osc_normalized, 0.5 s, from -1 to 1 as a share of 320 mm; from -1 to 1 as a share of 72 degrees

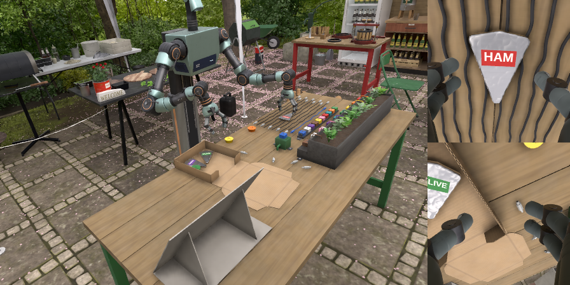R 432 -301 149, 30 14 -94, 37 90 25, 59, tips 0 -38 146, 12 37 147, -12 37 147. L 564 280 62, 0 0 -100, -100 9 0, 85, tips 0 50 145, 12 -52 147, -12 -52 147. Base. Camera 1305 -1395 832, -56 67 -48, 79 61 -8

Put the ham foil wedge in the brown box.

[0.000, 0.000, 0.000, 0.000, 0.000, 0.000, 0.07, 0.000, 0.000, 0.000, 0.000, 0.000, 0.000, 0.000, 0.000, 0.000, -0.001, -0.001, -0.124, 0.002, 0.003, 0.010, -0.18, 0.000, -0.007, 0.000, 0.000, 0.025, 0.000, 0.000, 0.020, 0.000, 0.000, 0.000, 0.000]
